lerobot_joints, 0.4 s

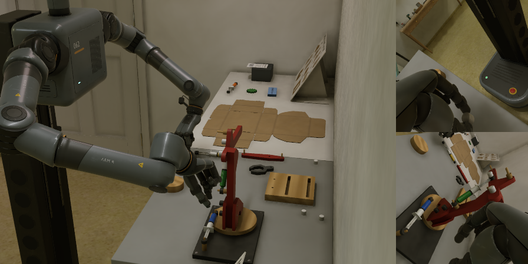R joints 26 72 -42 86 -61 46 78, 572 -273 222, 42 1 -91, 6 100 4, 12, tips 17 26 124, 25 67 125, 6 44 75, -13 41 66. L joints -6 70 -28 111 94 -63 -96, 337 323 55, 8 3 -100, 32 95 6, 2, tips 16 -33 123, 25 -60 124, 6 -44 66, -13 -41 59. Torso joints 760. Base. Camera 839 -1366 907, -24 88 -41, 97 25 -1
{"right_j1.pos": 26.3, "right_j2.pos": 72.4, "right_j3.pos": -42.1, "right_j4.pos": 85.9, "right_j5.pos": -60.9, "right_j6.pos": 45.9, "right_j7.pos": 77.8, "right_grip.pos": 13, "right_thumb_x.pos": 16.6, "right_thumb_y.pos": 26.3, "right_thumb_z.pos": 123.5, "right_index_x.pos": 25.3, "right_index_y.pos": 66.6, "right_index_z.pos": 125.4, "right_middle_x.pos": 5.6, "right_middle_y.pos": 43.7, "right_middle_z.pos": 74.6, "right_ring_x.pos": -13.1, "right_ring_y.pos": 40.6, "right_ring_z.pos": 66.5, "left_j1.pos": -6.1, "left_j2.pos": 70.3, "left_j3.pos": -27.5, "left_j4.pos": 111.1, "left_j5.pos": 94.4, "left_j6.pos": -63.1, "left_j7.pos": -96.2, "left_grip.pos": 2, "left_thumb_x.pos": 16.3, "left_thumb_y.pos": -33.2, "left_thumb_z.pos": 123.0, "left_index_x.pos": 24.7, "left_index_y.pos": -59.9, "left_index_z.pos": 124.4, "left_middle_x.pos": 5.6, "left_middle_y.pos": -44.1, "left_middle_z.pos": 66.2, "left_ring_x.pos": -13.4, "left_ring_y.pos": -41.2, "left_ring_z.pos": 58.9, "t1.pos": 759.7, "forward.pos": 0.0, "left.pos": 0.0, "turn_left.pos": 0.0}

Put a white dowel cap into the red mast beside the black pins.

{"right_j1.pos": 26.4, "right_j2.pos": 72.4, "right_j3.pos": -42.1, "right_j4.pos": 86.0, "right_j5.pos": -60.9, "right_j6.pos": 45.8, "right_j7.pos": 77.9, "right_grip.pos": 13, "right_thumb_x.pos": 16.7, "right_thumb_y.pos": 26.7, "right_thumb_z.pos": 123.5, "right_index_x.pos": 24.7, "right_index_y.pos": 66.7, "right_index_z.pos": 125.4, "right_middle_x.pos": 5.6, "right_middle_y.pos": 43.7, "right_middle_z.pos": 74.7, "right_ring_x.pos": -13.2, "right_ring_y.pos": 40.6, "right_ring_z.pos": 66.6, "left_j1.pos": -1.6, "left_j2.pos": 67.5, "left_j3.pos": -37.8, "left_j4.pos": 129.1, "left_j5.pos": 62.7, "left_j6.pos": -59.2, "left_j7.pos": -87.6, "left_grip.pos": 0, "left_thumb_x.pos": 17.6, "left_thumb_y.pos": -39.1, "left_thumb_z.pos": 121.4, "left_index_x.pos": 24.7, "left_index_y.pos": -54.7, "left_index_z.pos": 122.6, "left_middle_x.pos": 5.6, "left_middle_y.pos": -44.1, "left_middle_z.pos": 65.4, "left_ring_x.pos": -13.3, "left_ring_y.pos": -42.0, "left_ring_z.pos": 58.0, "t1.pos": 759.9, "forward.pos": -0.1, "left.pos": 0.0, "turn_left.pos": 0.0}
